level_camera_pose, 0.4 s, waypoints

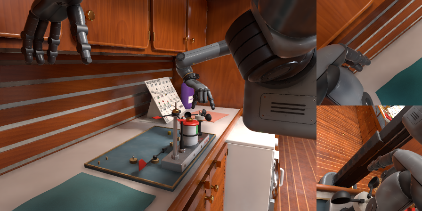R 205 214 1039, 3 99 -14, 56 -14 -82, 71, tips 16 -13 122, 29 105 124, 6 44 75, -13 40 67. L -182 -7 446, 0 100 0, 87 0 -50, 96, tips 17 13 122, 29 -106 123, 6 -107 125, -18 -107 121. Base. Camera 390, 0 20 98, 100 1 0
R551553510503599486556486418071t500500500i500500500m500500500r500500500 L454498361500600500587500450096t500500500i500500500m500500500r500500500 B500500500

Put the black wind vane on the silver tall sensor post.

R540554507503599485555486417054t500511502i498483502m500500499r500500499 L455498362500600500587500450096
